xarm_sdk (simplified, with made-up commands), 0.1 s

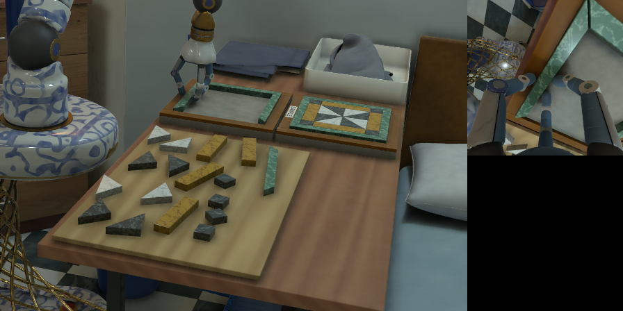R 321 361 42, -10 1 -99, 99 0 -10, 32, tips 0 -27 147, 18 13 145, -18 13 145. Base. Camera 831 -1498 723, -19 90 -40, 97 24 7
arm.set_servo_cartesian([321.1, 360.5, 42.2, -174.1, -0.5, 89.8])
arm.set_gripper_position(192)
arm.move_thumb(0.0, -26.7, 146.7)
arm.move_index(18.4, 13.2, 145.1)
arm.move_middle(-18.2, 13.4, 145.3)
base.move(0.0, 0.0, 0.0)

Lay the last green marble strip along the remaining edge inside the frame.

arm.set_gripper_position(258)
arm.move_thumb(0.0, -29.6, 146.7)
arm.move_index(24.9, 15.0, 146.0)
arm.move_middle(-24.6, 15.2, 146.2)
base.move(0.0, -0.1, 0.0)
